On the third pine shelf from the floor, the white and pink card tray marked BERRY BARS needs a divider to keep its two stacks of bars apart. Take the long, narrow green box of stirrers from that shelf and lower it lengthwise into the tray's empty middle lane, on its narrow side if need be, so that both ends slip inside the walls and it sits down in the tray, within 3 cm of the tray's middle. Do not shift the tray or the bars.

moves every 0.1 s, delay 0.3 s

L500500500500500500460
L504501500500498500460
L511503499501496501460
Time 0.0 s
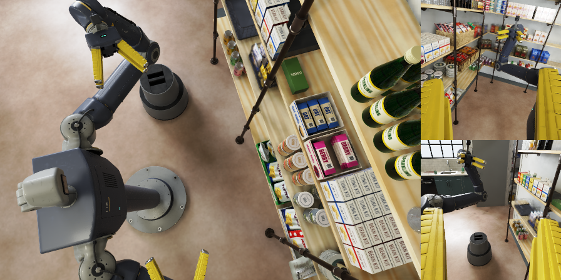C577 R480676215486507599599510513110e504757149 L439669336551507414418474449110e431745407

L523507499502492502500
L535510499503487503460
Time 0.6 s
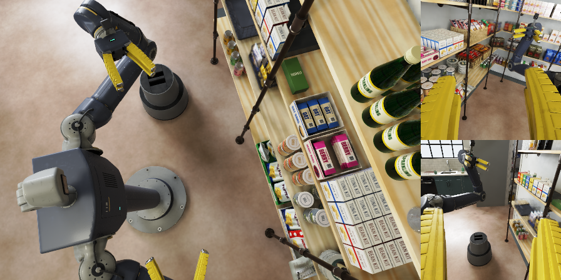C577 R480676215486507599599510513110e504757149 L450672336561512422426473438080e427746409

L549514499504480504500
L548514499504481504500e505482500
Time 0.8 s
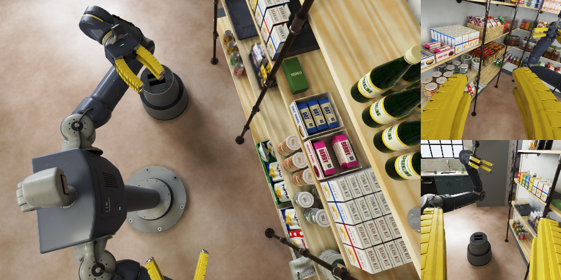C577 R480676215486507599599510513110e504757149 L460675335571516431436473428052e425744410

L548514499504481503500e511480497
L549514499504480503500e516478495
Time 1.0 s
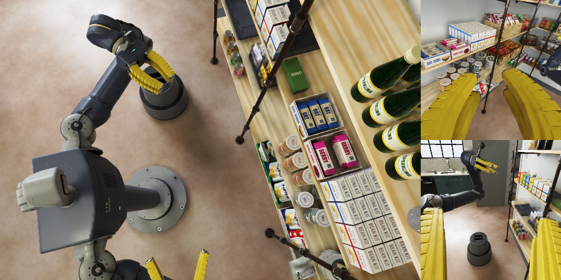C577 R480676215486507599599510513110e504757149 L470678335579520442447474419032e424742411

L549513499504480504500e519475492
L549513499504480504500e523473489
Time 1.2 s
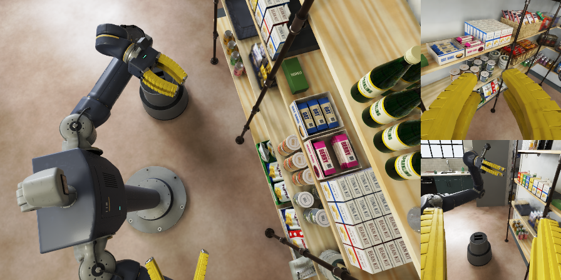C577 R480676215486507599599510513110e504757149 L480681335585525453459475412032e425738411

L548513499504480504500e526473487
L547514498504481504500e522468487
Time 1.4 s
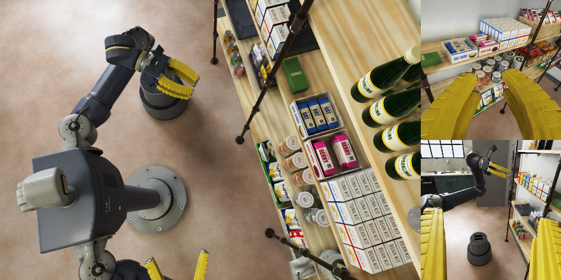C577 R480676215486507599599510513110e504757149 L490684335590528466472477407032e428734410

L543512498504482503500e516463489
L539510499504484503500e513462489
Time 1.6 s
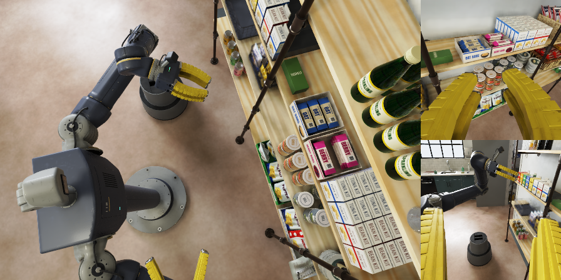C577 R480676215486507599599510513110e504757149 L501686334593532480486479403032e432729408

L536509499503485503500e510459488
L536510499503486503500e505450487
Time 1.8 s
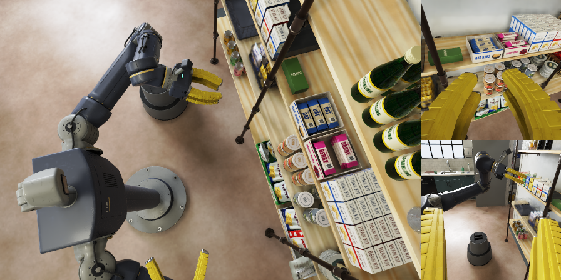C577 R480676215486507599599510513110e504757149 L510689334593535493499481402032e437723405

L536510499503486503500e504442483
L537510499503485503500e508441475
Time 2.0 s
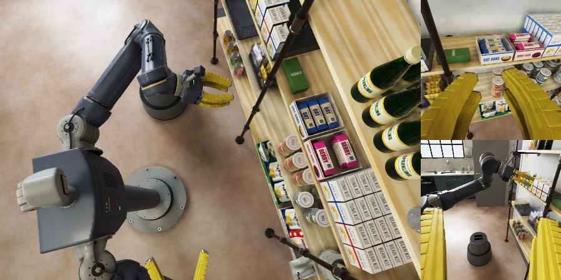C577 R480676215486507599599510513110e504757149 L518691334593537504510484402032e440715403

L542512499504483504500e517443464
L546513498504481504500e526450454
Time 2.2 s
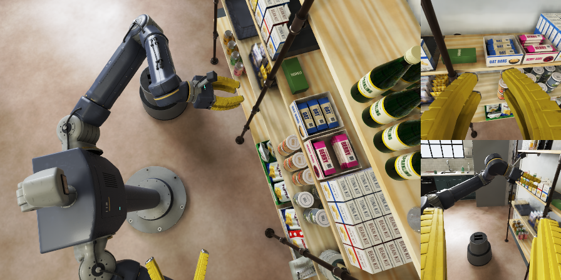C577 R480676215486507599599510513110e504757149 L526694334591539514521487403032e441705400

L548513498504481504500e531458447
L547513500504481504500e531464443
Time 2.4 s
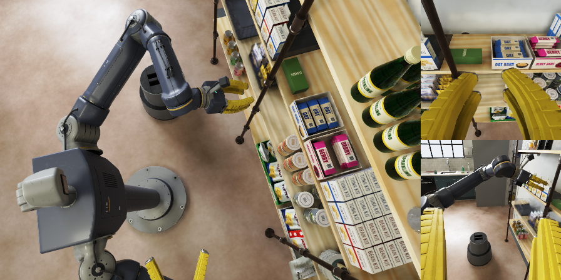C577 R480676215486507599599510513110e504757148 L534696334588541525531490406032e443694396

L545514504503482504500e528469442
L543516509502482503500e526477445
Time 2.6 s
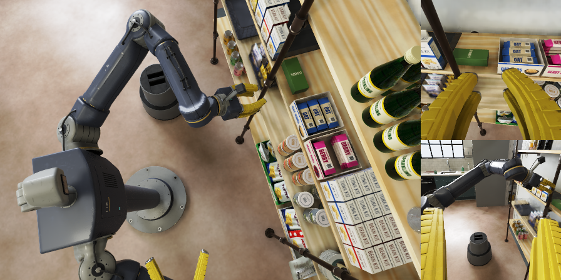C577 R480676215486507599599510513110e504757149 L543699333582542538544493411032e448683387

L540519517500483503500e524487450
L539521522498483502500e525499456
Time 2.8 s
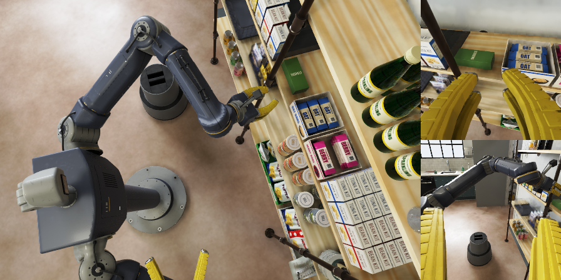C577 R480676215486507599599510513110e504757149 L553702334575544549556498417032e454676375

L539522525497483502500e528515462
L539523525497484502500e532527465
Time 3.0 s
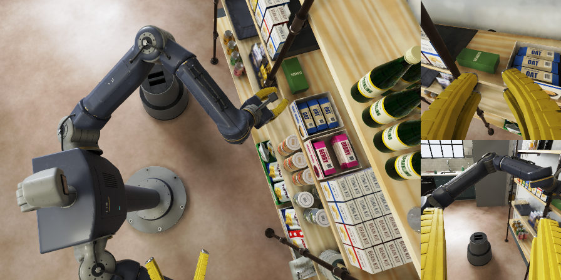C577 R480676215486507599599510513110e504757149 L562706336567545559566500425032e460671364

L537523524497485502500
L532519521498487501500
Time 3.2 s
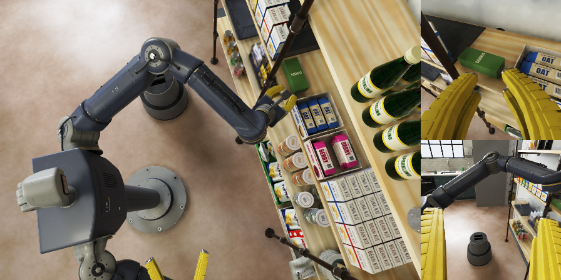C577 R480676215486507599599510513110e504757149 L570710341559547566575500434032e465670355

L523514515499490500500
L514509509499494500500
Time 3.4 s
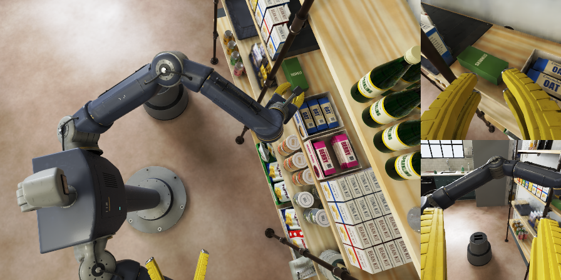C577 R480676215487507599599510513110e504757148 L578715347550550571582500443032e471676347

L506504503
hold
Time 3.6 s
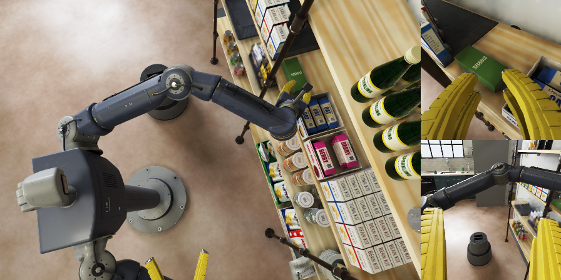C577 R480676215487507599599510513110e504757148 L584719351543551575587500450032e478683340

hold
hold
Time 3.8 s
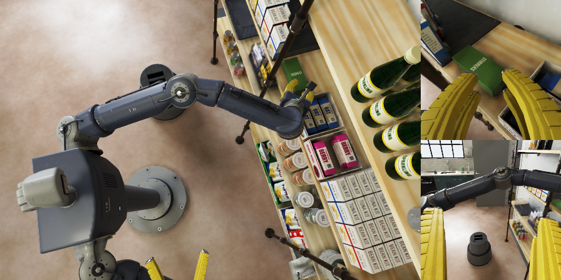C577 R480676215486507599599510513110e504757148 L586720353540552576589500454032e481688335

L502502504500500500505
L504505509
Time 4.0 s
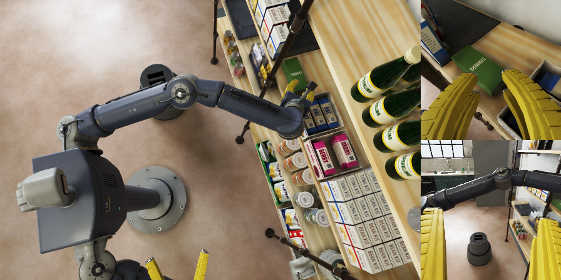C577 R480676215486507599599510513110e504757149 L587720352540552576588500453032e481688334

L507510517
L510512524
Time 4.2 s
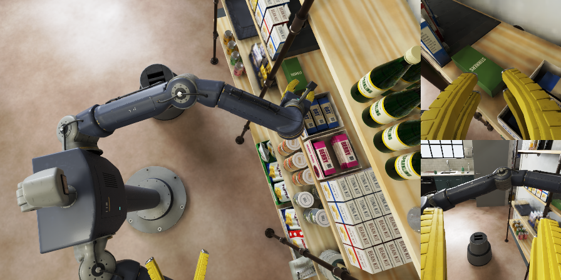C577 R480676215486507599599510513110e504757149 L587720352540552576588500453032e481688334

L512514527
L512516527
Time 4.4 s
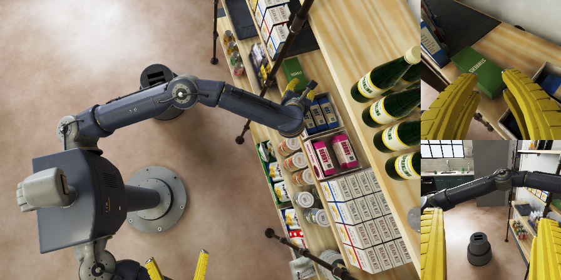C577 R480676215486507599599510513110e504757149 L588722355540552576588500453033e481689335

L509515521
L506514515
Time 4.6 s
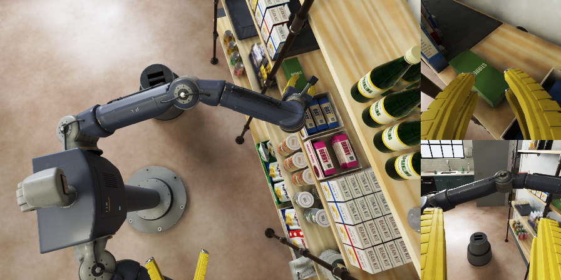C577 R480676215486507599599510513110e504757149 L590724360540552576589500454038e482693335

L503513507
L501512503500501500500
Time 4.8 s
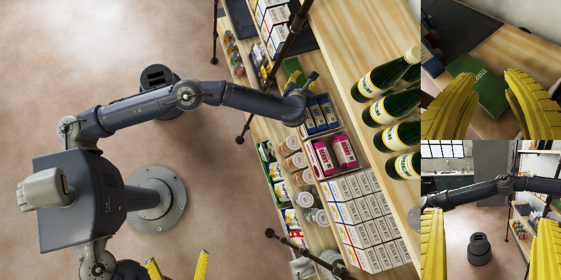C577 R480676215486507599599510513110e504757148 L592728366539552576589500454038e484697335

L499509500499505500500
L498507499498508501500
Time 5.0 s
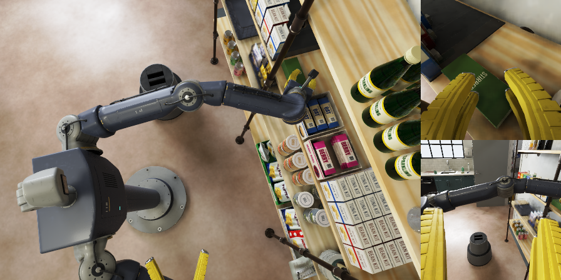C577 R480676215486507599599510513110e504757148 L593731368540552576589500453038e484700336

L496507498496512503500
L495507497494516504500
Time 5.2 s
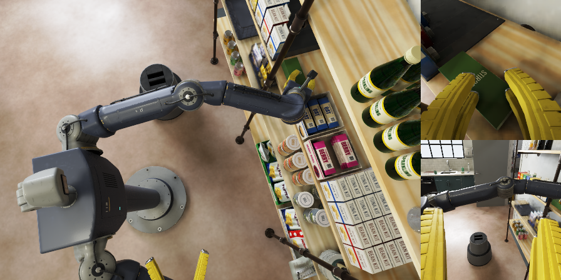C577 R480676215486507599599510513110e504757148 L593732368541552575588500453038e484701337

L495507498494517505500
L494507499494517505500
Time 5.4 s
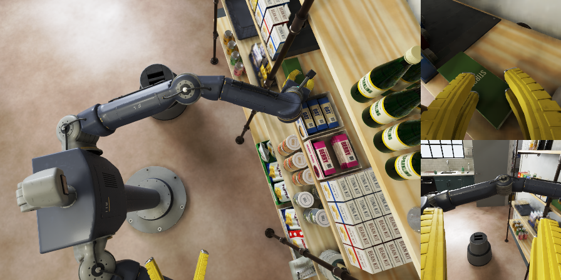C577 R480676215486507599599510513110e504757149 L593733368545553572585500447038e483699342

L496507498495517505500
L495506499495518505500
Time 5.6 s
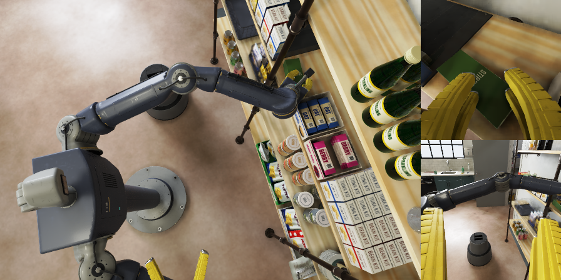C577 R480676214486507599599510513110e504757149 L592733367551557564578500437038e479697350

L495506499495517505500
L495506499496517505500
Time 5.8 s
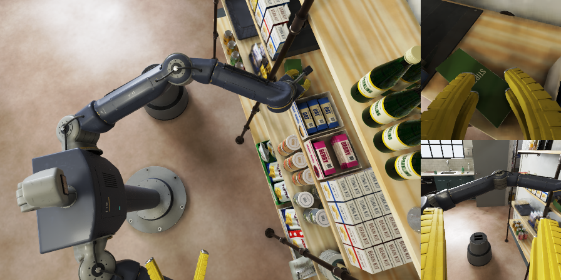C577 R480676214486507599599510513110e504757149 L590733367556561555570500429038e476695357

L495504498497516505500
L495500499497514505500
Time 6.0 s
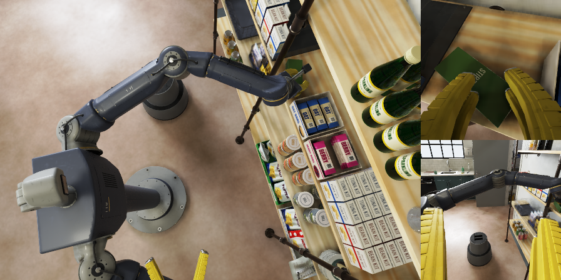C577 R480676214486507599599510513110e504757149 L589733367560565546561500421038e472695363

L497493500498511504500
L499485500498507502500
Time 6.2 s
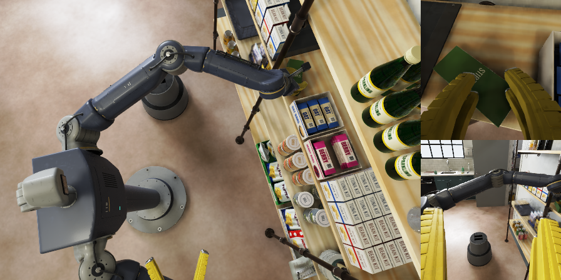C577 R480676214486507599599510513110e504757149 L588733366563568538551500414038e469695368

L499483500
L499488500
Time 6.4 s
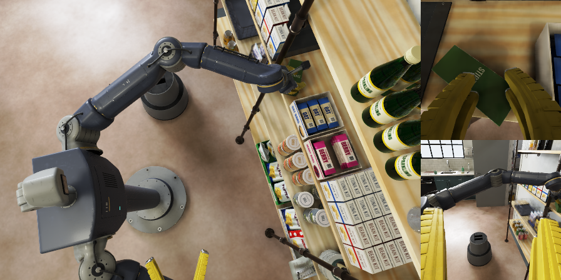C577 R480676215486507599599510513110e504757149 L587733366563571531543500410038e467696371

L500494500
L500497500
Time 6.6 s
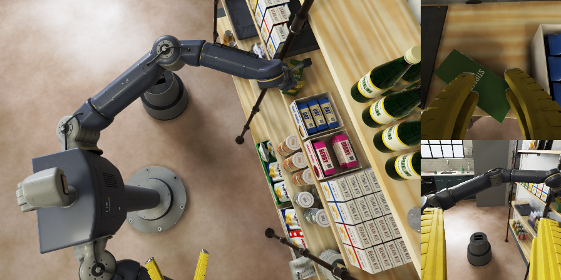C577 R480676215486507599599510513110e504757149 L587729366564572527539500408038e467695372

hold
hold
